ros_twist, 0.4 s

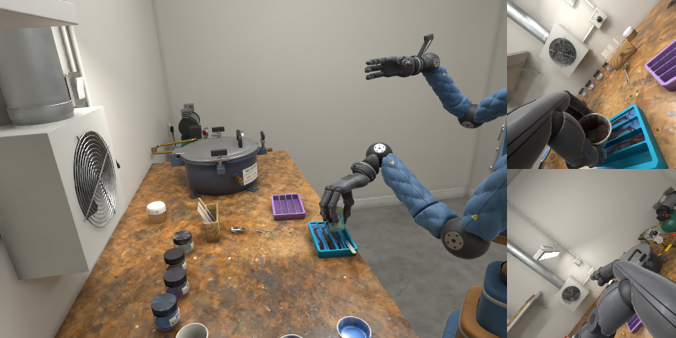R 450 -77 450, -16 99 -2, 99 15 -2, 96, tips 17 -13 122, 29 106 124, 6 107 125, -18 107 121. L 453 285 74, -4 40 -92, -51 -80 -32, 38, tips 17 -17 124, 26 -71 125, 6 -71 125, -14 -64 121. Camera 117 1024 529, 60 -72 -35, -78 -62 -7

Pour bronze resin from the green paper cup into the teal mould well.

right_twist: {linear: {x: 0.000, y: 0.000, z: 0.000}, angular: {x: 0.00, y: 0.00, z: 0.00}}
right_gripper: {position: 0.096}
right_thumb: {thumb_x: 0.000, thumb_y: 0.000, thumb_z: 0.000}
right_index: {index_x: 0.000, index_y: 0.000, index_z: 0.000}
right_middle: {middle_x: 0.000, middle_y: 0.000, middle_z: 0.000}
right_ring: {ring_x: 0.000, ring_y: 0.000, ring_z: 0.000}
left_twist: {linear: {x: -0.001, y: 0.003, z: -0.003}, angular: {x: 0.00, y: 0.00, z: 0.00}}
left_gripper: {position: 0.023}
left_thumb: {thumb_x: 0.000, thumb_y: 0.000, thumb_z: 0.000}
left_index: {index_x: 0.000, index_y: 0.000, index_z: 0.000}
left_middle: {middle_x: 0.000, middle_y: 0.000, middle_z: 0.000}
left_ring: {ring_x: 0.000, ring_y: 0.000, ring_z: 0.000}
